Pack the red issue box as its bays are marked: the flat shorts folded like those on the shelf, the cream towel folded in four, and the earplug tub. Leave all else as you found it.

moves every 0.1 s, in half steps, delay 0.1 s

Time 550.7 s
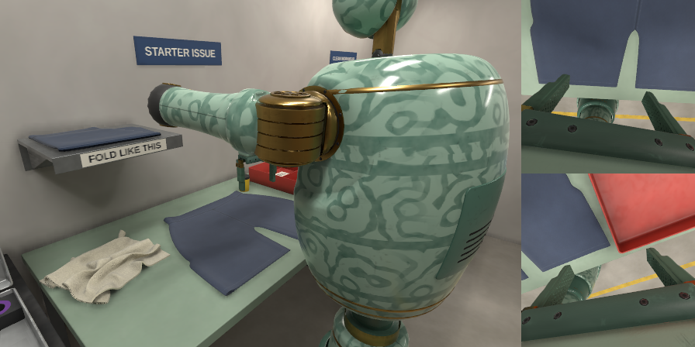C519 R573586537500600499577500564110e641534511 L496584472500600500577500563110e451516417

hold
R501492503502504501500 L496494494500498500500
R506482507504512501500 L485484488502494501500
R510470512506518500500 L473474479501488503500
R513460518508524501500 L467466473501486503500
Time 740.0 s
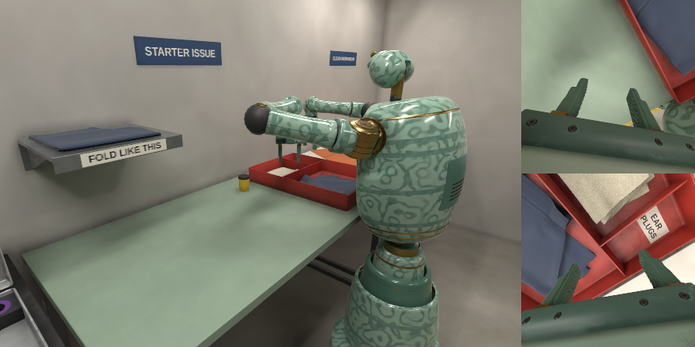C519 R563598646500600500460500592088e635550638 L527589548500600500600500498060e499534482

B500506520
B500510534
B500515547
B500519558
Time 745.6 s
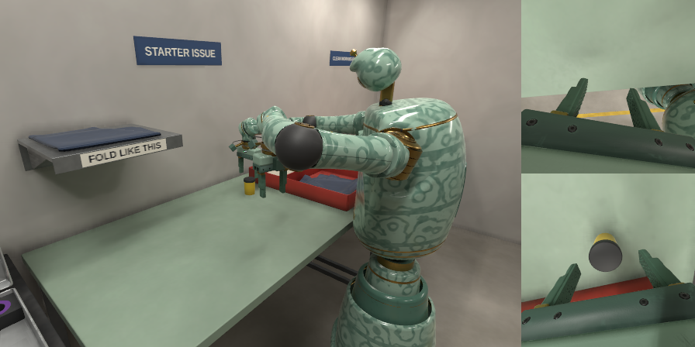C519 R485614582498600502425497566088e556560602 L508589465500600500586500551060e519534394

hold
hold
R500506500
R500516500
R502524501
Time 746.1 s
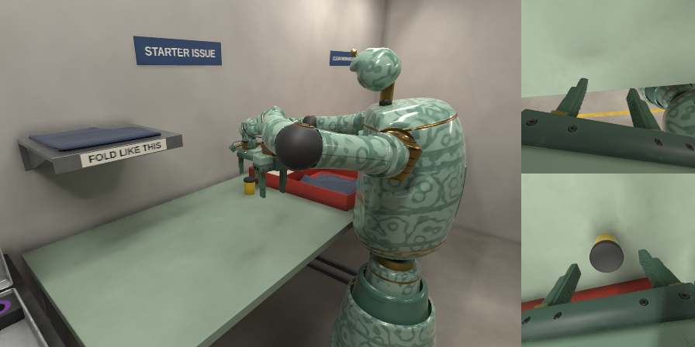C519 R485615582498600502425497566088e556560601 L508589465500600500586500551060e519534394

R502528501
R500532500
R501532498
R501530498
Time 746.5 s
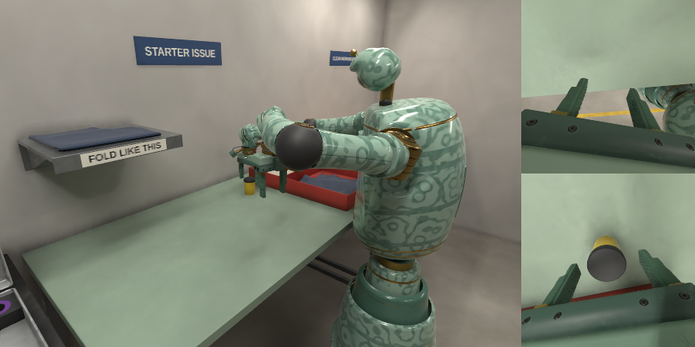C519 R485622582498600502425497566088e556564600 L508589465500600500586500551060e519534394

R503530499
R502532501
R500530500
R500524500
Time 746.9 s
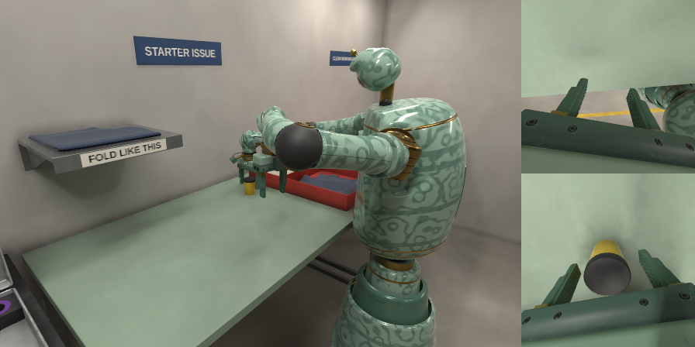C519 R485629582498600502425498566088e556568599 L508589465500600500586500551060e519534394

R502516501
R502508501
hold
hold
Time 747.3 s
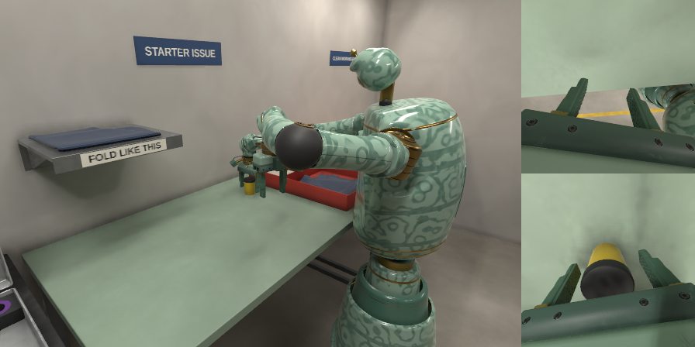C519 R485632582498600502425497566088e556569599 L508589465500600500586500551060e519534394

R501498498500500500495
hold
R500498500500500500495
R502500501
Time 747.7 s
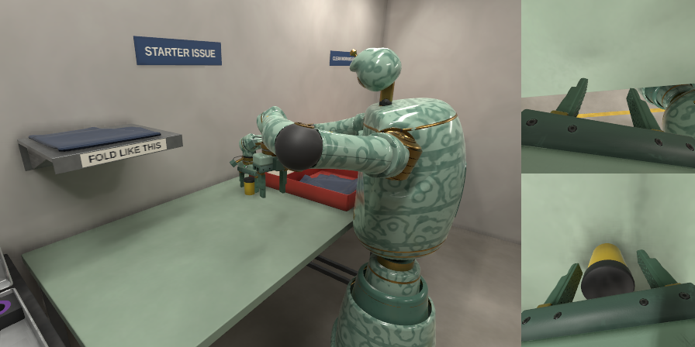C519 R485631582498600502425497566078e556569599 L508589465500600500586500551060e519534394

R502500501500500500495
hold
R500498500500500500495
hold
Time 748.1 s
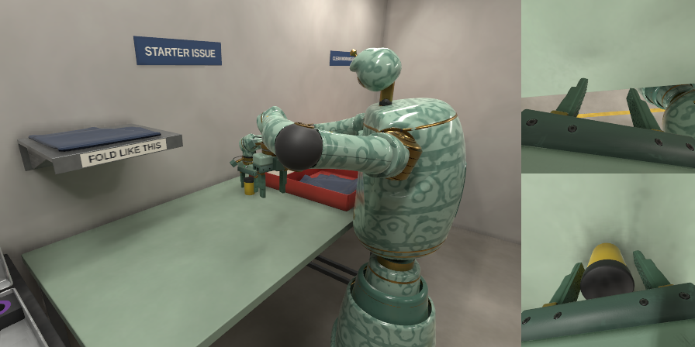C519 R485632582498600502425498566068e556569599 L508589465500600500586500551060e519534394

R501498498500500500495
hold
R502500501500500500495
hold
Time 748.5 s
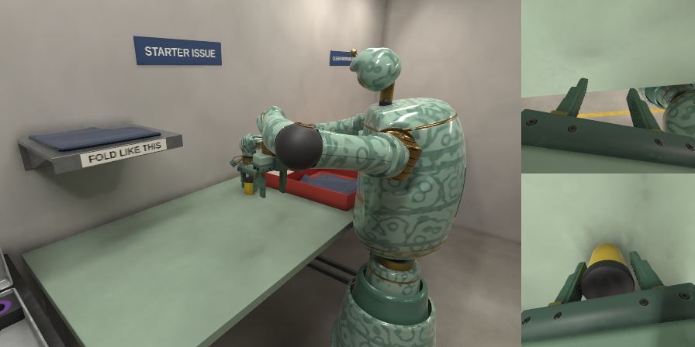C519 R485631582499600502425498566058e556569599 L508589465500600500586500551060e519534394

R502498501500500500495
hold
R500498500501500503495
hold
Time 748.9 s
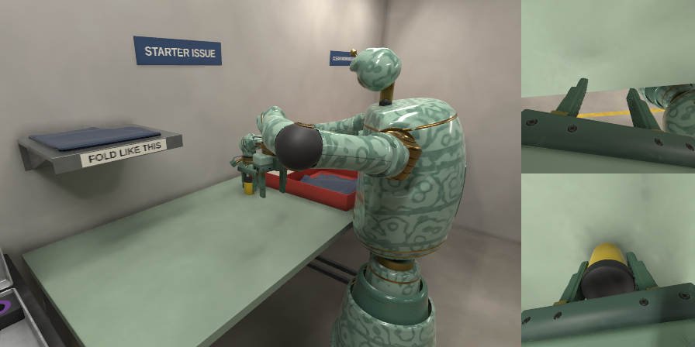C519 R485631582498600502425497566053e556569599 L508589465500600500586500551060e519534394

R503500499500500500495
hold
R500498500
R500498500
hold
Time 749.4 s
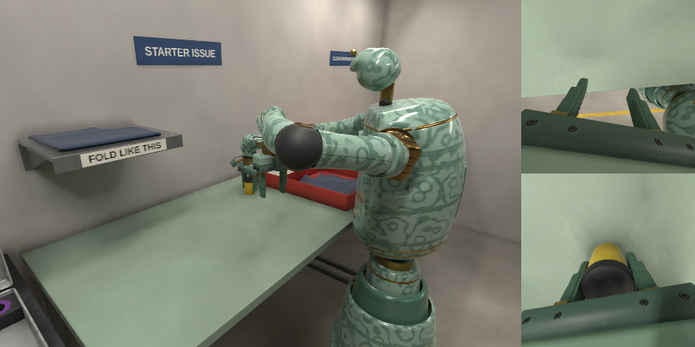C519 R485632582498600502425497566053e556569599 L508589465500600500586500551060e519534394

R502496501
R502478501
R502458501
R502438501e500462511
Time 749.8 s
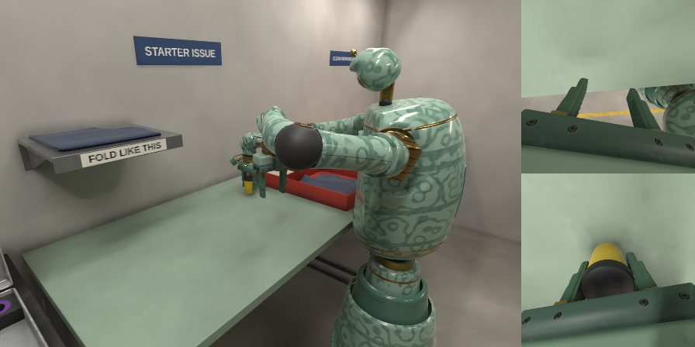C519 R485627583498600502425497566053e556567600 L508589465500600500586500551060e519534394

R504424501
R506422507
R510428512
R516438519
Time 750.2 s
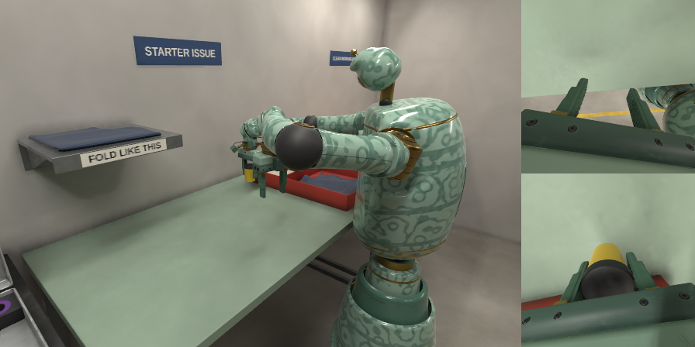C519 R486614584498600502425497566053e557560602 L508589465500600500586500551060e519534394

R525450531
R533462542
R541472551
R547484558
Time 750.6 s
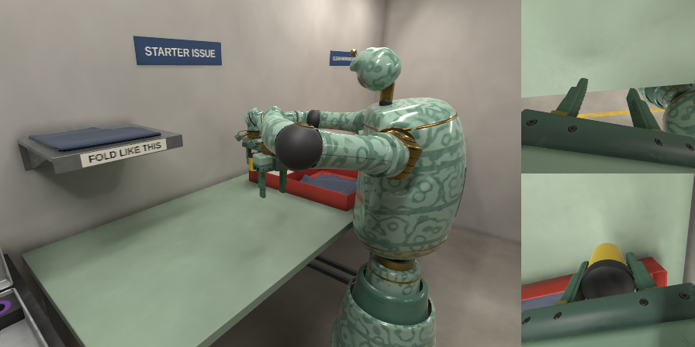C519 R492604591498600502425497566053e562555608 L508589465500600500586500551060e519534394

R550488561
R551490564
R552492562
R551496564
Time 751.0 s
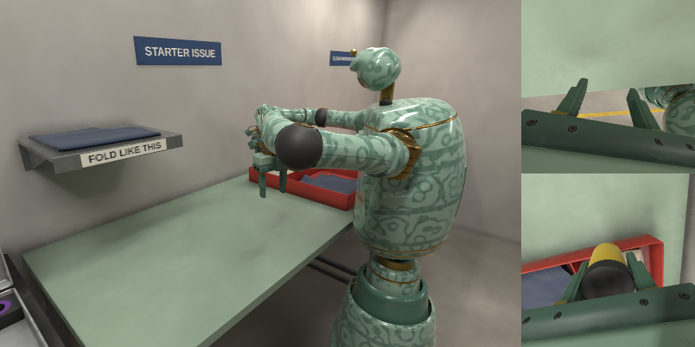C519 R504601605498600502425497566053e576554619 L508589465500600500586500551060e519534394

R552498562
R552498562
R554498563
R554498563
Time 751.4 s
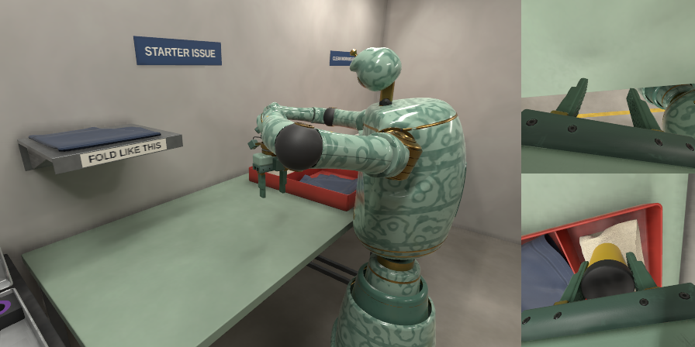C519 R515601619498600502425497566053e588554625 L508589465500600500586500551060e519534394

R552500560
R552500562
R552498562
R554498563
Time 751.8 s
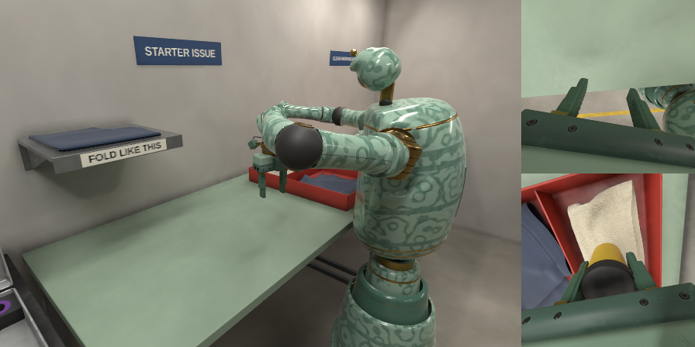C519 R524601630498600502425497566053e596554627 L508589465500600500586500551060e519534394

R552498560
R552498560
R554498563
R554502563
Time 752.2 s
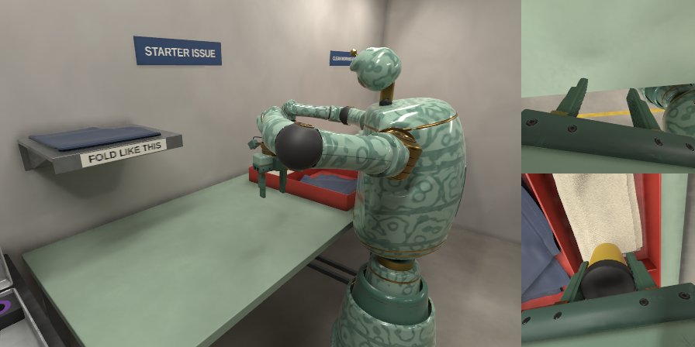C519 R537601645498600501425497566053e609553630 L508589465500600500586500551060e519534394

R552506560
R551510559
R551512559
R551516559
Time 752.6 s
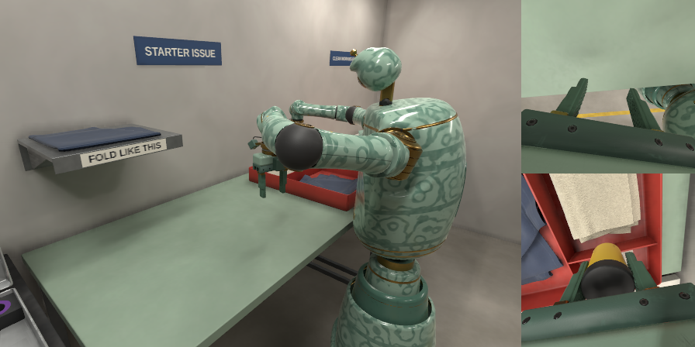C519 R546603656498600501425498566053e615553630 L508589465500600500586500551060e519534394

R549520557503500499500
R540518542
R529512530
R515504516
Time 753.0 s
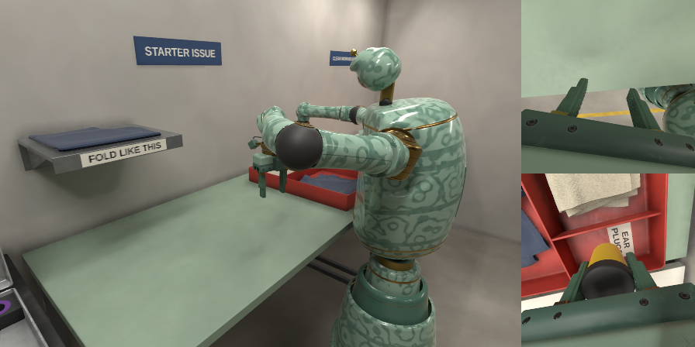C519 R556607667498600502425497566053e620553630 L508589465500600500586500551060e519534394

hold
hold
hold
hold
R501518498
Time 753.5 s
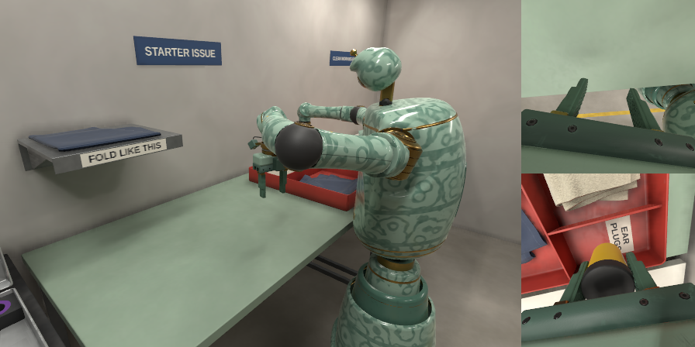C519 R557608668498600502425497566053e620553630 L508589465500600500586500551060e519534394

R501536498
R500546500
R500544500
R501544498
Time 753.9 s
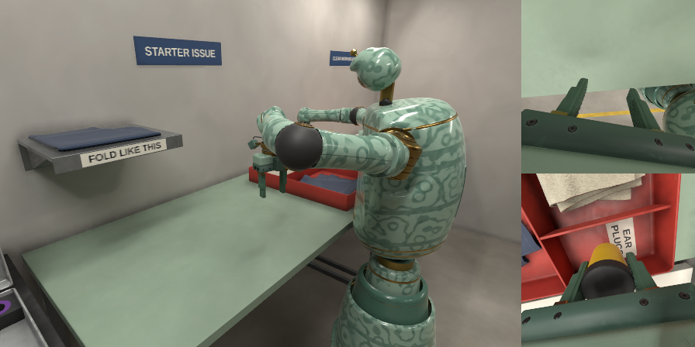C519 R557615668498600502425497566053e620554630 L508589465500600500586500551060e519534394

R503542499
R502542501
R502542501
R500534500
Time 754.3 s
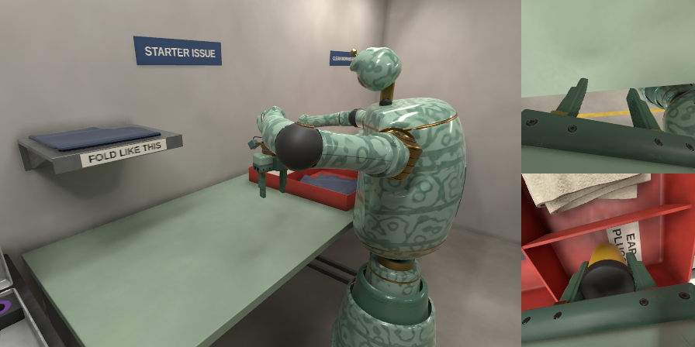C519 R557625668498600502425497566053e619556630 L508589465500600500586500551060e519534394

R500524500
R501516498
R501510498
R501506498
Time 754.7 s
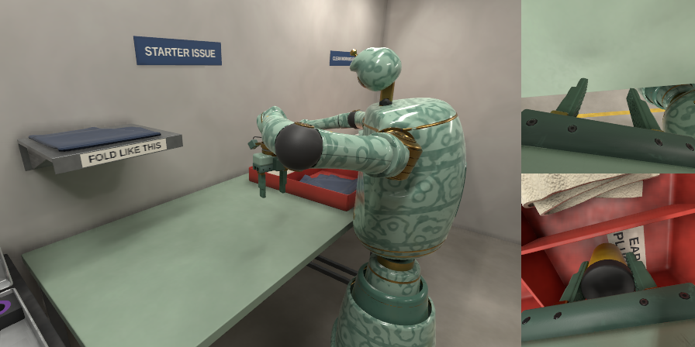C519 R557630668498600502425497566053e618558630 L508589465500600500586500551060e519534394

R500504500
hold
hold
R502500501500500500513
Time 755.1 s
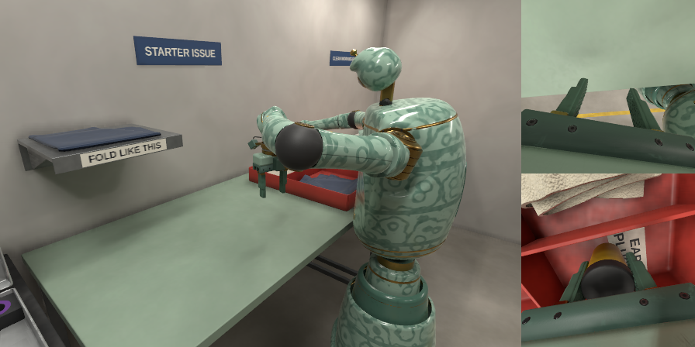C519 R557631668498600502425497566053e617558629 L508589465500600500586500551060e519534394

hold
hold
hold
R501498498500500500516
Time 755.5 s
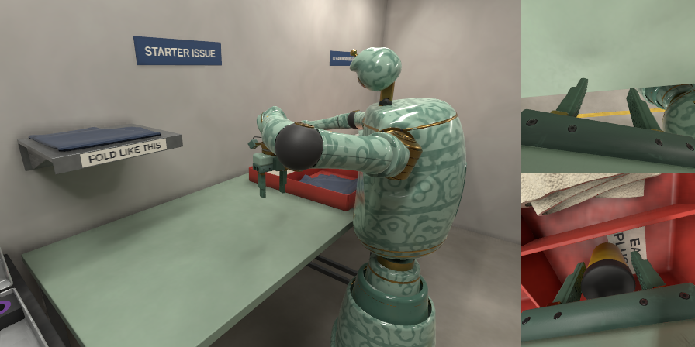C519 R557631668498600502425497566066e617558629 L508589465500600500586500551060e519534394

hold
R500494500
R500478500
R500458500
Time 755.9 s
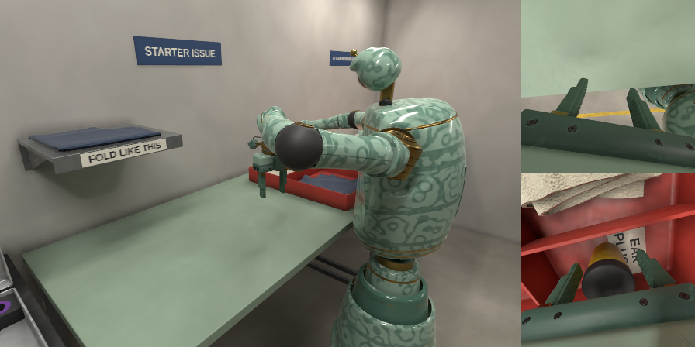C519 R557630668498600502425498566082e617558629 L508589465500600500586500551060e519534394

R501440498
R503428499
R504424495
R507426488500502500500
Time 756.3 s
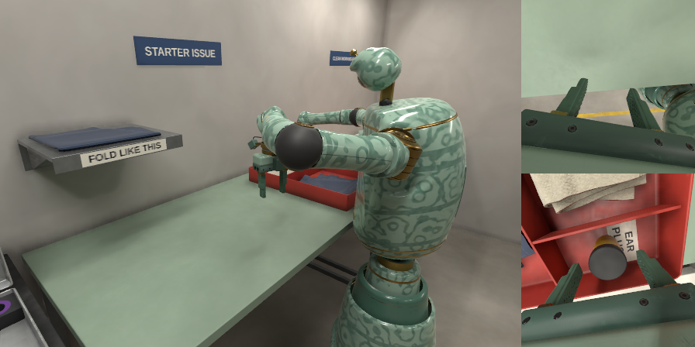C519 R557615667498600502425497566082e621554630 L508589465500600500586500551060e519534394

R510428478500506500500
R517430472498510499500
R520434465496514499500
R522438459496514499500
